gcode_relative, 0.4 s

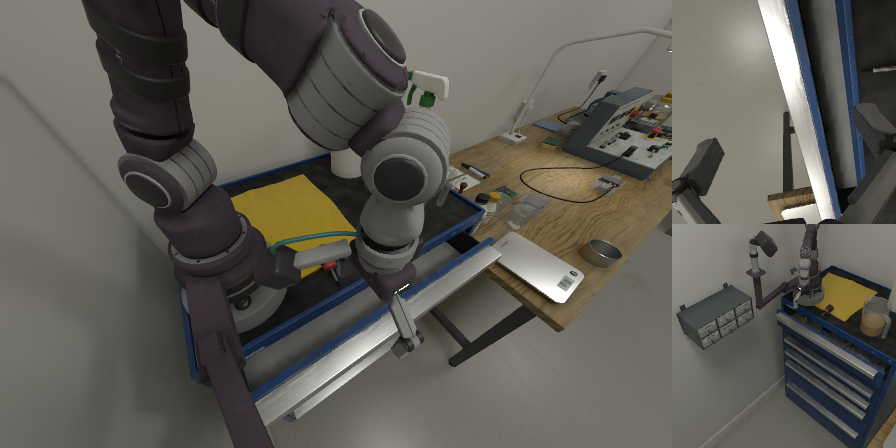R 132 -196 259, 0 0 -100, 0 100 0, 92. Camera 42 -271 511, 36 59 -72, 85 -52 0

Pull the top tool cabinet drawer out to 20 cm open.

G91 G1 X-1.5 Y6.7 Z-87.4
